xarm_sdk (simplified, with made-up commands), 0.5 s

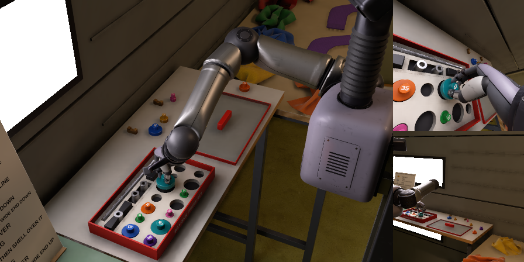R 445 91 54, 0 -1 -100, 77 -64 0, 13, tips 12 24 104, 20 50 106, 5 51 106, -8 35 49. Base. Camera -40 882 914, 35 -71 -61, -89 -45 0
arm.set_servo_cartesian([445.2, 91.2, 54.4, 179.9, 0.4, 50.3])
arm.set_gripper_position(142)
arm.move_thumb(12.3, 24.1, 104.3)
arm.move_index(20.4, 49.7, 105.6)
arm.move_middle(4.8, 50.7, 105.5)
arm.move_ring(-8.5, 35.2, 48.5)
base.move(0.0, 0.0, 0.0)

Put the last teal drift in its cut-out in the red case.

arm.set_servo_cartesian([445.6, 90.8, 50.6, 180.0, 0.2, 50.4])
arm.set_gripper_position(6)
arm.move_thumb(12.0, 32.0, 102.4)
arm.move_index(19.7, 47.3, 104.3)
arm.move_middle(4.7, 46.2, 103.5)
arm.move_ring(-8.4, 35.1, 49.0)
base.move(0.1, 0.2, 0.0)
